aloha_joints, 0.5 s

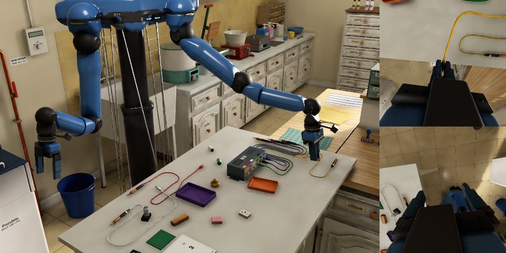R joints 34 4 120 0 -111 16, 406 -438 182, 18 -12 -98, -76 -64 -6, 94. L joints 41 52 34 2 -76 169, 580 645 134, 15 9 -99, -51 86 0, 11. Torso joints 808. Base. Camera 1769 -247 918, -88 25 -41, 29 96 -3
[0.720, 0.899, 0.596, 0.033, -1.324, 2.953, 0.11, 0.599, 0.068, 2.098, 0.000, -1.943, 0.281, 1.00, 0.808, 0.000, 0.000, 0.000]

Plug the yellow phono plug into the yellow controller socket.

[0.676, 0.849, 0.679, 0.027, -1.526, 2.502, 0.00, 0.598, 0.068, 2.099, 0.000, -1.944, 0.281, 1.00, 0.808, 0.000, 0.000, 0.000]
